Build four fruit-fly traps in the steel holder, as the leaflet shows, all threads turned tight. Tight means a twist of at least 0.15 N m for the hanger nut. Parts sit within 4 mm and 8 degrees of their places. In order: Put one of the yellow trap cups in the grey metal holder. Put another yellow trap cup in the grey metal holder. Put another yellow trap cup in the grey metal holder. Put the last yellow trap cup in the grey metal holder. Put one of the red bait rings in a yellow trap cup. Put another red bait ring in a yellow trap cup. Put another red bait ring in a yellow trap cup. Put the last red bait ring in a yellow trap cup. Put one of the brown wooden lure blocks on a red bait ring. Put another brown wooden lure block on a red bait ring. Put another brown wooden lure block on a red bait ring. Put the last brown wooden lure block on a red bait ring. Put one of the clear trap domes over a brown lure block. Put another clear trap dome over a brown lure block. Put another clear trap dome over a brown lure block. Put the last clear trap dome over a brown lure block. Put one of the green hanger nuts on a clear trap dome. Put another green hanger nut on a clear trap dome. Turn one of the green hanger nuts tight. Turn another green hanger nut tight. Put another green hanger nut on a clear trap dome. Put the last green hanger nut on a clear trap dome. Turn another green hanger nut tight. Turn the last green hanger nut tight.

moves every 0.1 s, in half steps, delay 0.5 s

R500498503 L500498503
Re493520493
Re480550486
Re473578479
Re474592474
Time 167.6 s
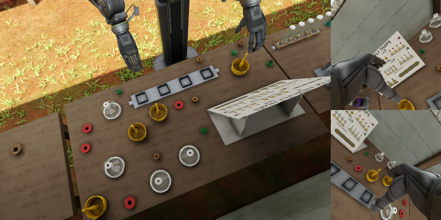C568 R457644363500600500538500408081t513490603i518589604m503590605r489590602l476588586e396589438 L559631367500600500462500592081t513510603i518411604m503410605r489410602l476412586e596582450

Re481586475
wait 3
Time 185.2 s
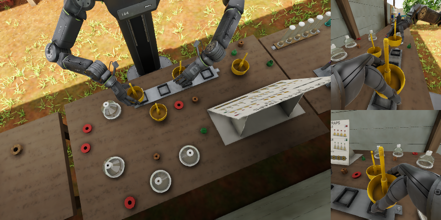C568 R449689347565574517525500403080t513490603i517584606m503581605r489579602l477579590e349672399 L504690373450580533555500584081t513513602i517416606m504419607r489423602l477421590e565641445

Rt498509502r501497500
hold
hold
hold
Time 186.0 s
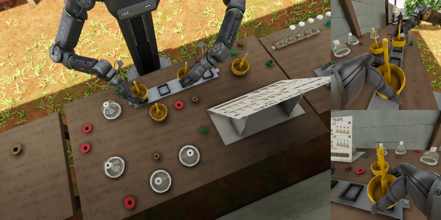C568 R451693350565574517525500403081t512489603i517584606m503581605r490579602l477579590e350674401 L508693373450580532554500584081t513512603i517416606m504419607r489423602l477421590e565642446

Rt500510502
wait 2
R502500501498500499500 L499502502
R502504501496498495500 L502506501496498502500
R503510502496496492500 L503508500
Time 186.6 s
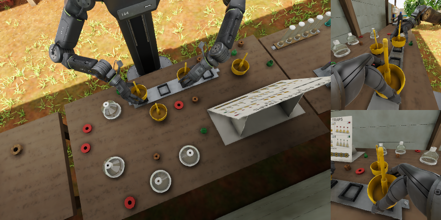C568 R450693350565574517525500403080t512490603i517584606m503581605r490579602l477579590e350674401 L507693373450580532554500584081t513512603i517416606m504419607r489423602l477421590e565642446

R502512501 L503510500496498502500
R502514501 L502512501m501507499
R499514502 L500514500
R499514502 L499514502
R499512502 L499512502
R499512502 L499512502
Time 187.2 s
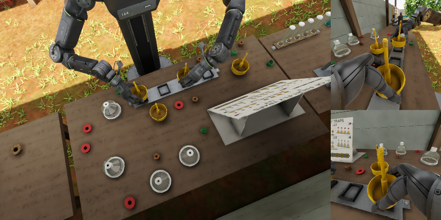C568 R451694350567573517526498404080t513490603i517584606m503581605r490579602l477579590e350674402 L508694372449580531553502585081t513512603i517416606m504419607r489423602l477421590e565643447

R499512502 L500512503
R499514502 L499516502
R500512500
R500506500
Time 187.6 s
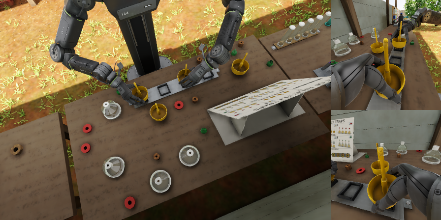C568 R451697350567572517527497404080t513490603i517584606m503581605r490579602l477579590e350675403 L508697372448580530553502585081t513512603i517416606m504419606r489423602l477421590e564644447

hold
hold
Rt497509502i500492502m501496501r500497500 Lt499486504i500506502m500506500r499500500
R500498500t499504501i500497501m500498500r500499500 Lt499494502i500503501m500503500r499500500
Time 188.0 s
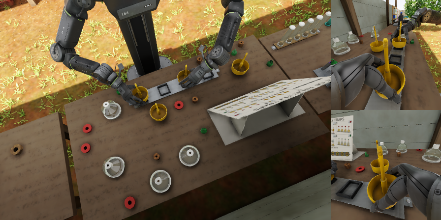C568 R451699350567572517527498404080t514489603i517584606m503580605r490578602l477579590e350676403 L508699372448580530553502585081t513513603i517416606m504420606r489423602l477421590e564645446

R502494501t500499500i500499500m500500499r500501500 L499496502t500501500i499500500m500499500r500499500
R502490501i499500500m500501500l500501500 L500490503i499499500l500499500
R500482500498498499500t500499500i500501500m500502500r500502500l500502499 L503478502t500501499i500498499m500498500r501498500l500498499
R499476502t500499500i500502499m500503500r500503500l500503499 L509464504500498500500t500502499i500497499m500497500r500497500l500497499
R496466495499496502500t500498499i500503499m500504500r500504500l500504498 L530448509498492499500t500504498i500495498m500496500r500495500l500496498
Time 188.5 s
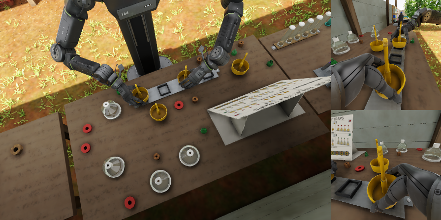C568 R451699350567572517526498404081t514489603i518585606m503581606r489578602l477579590e350676403 L508699372449580530553502585081t514513602i518416606m503420606r489423602l477421590e564645446

R495462487499494504500t499495497i500509495m500511497r500512498l499510494 L557436516500486497500t499508495i500488494m500486495r500485498l499488493e523462540
R492468473497488508500t499492495i500515492m500516494r500518494l500515491 L590438522498480496500t499509494i501485492m500485493r500480493l500485490e527456558
R490476461498484510500t498492494i501515491m500515493l499517488 L614448526499474494500t498505496i501488493m500486493
R494484449496478512500t498495496i501511493r500511495 L627458528499472494500t499501499i501490494r500490494l500492494
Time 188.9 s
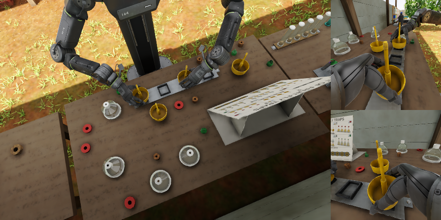C568 R451697349567572517527497404081t514486602i517585605m503583605r489581602l477580590e350675403 L509695372448580530552502585081t514515601i517415606m503416606r489420602l477420590e565644447

R500490441495474514500t499498498i501507495r500505497l499506495 L633462530500470493500t500499500i500494495l500496496
R512488435494472515500i500504496 L635468531500472493500i500495496
R525484432494472515500i500503497 L635470531500474493500i500496497l500499499
R540480435491472516500i500503497 L636474532499474494500i501497497
